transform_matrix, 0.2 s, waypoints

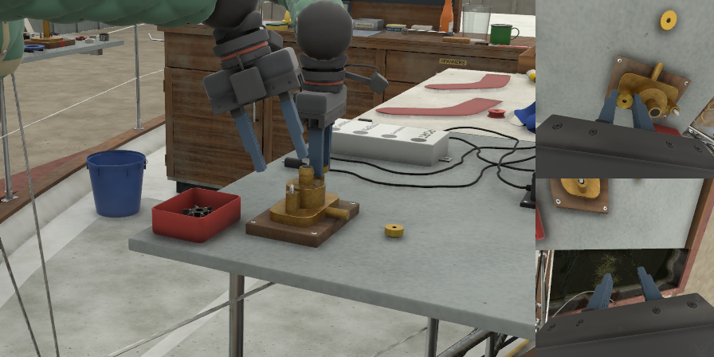R 775 -212 163, 36 0 -93, 92 16 36, 44. L 759 40 80, 0 0 -100, -5 -100 0, 26. Camera 1072 -1118 424, -31 90 -29, 94 33 2
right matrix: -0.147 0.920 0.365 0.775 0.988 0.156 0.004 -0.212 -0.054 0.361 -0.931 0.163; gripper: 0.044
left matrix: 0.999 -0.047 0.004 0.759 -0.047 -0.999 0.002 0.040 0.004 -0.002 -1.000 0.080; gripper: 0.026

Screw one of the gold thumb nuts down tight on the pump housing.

right matrix: -0.147 0.919 0.365 0.775 0.988 0.156 0.004 -0.212 -0.054 0.361 -0.931 0.163
left matrix: 0.856 -0.518 -0.003 0.758 -0.518 -0.856 0.004 0.040 -0.004 -0.002 -1.000 0.080; gripper: 0.016
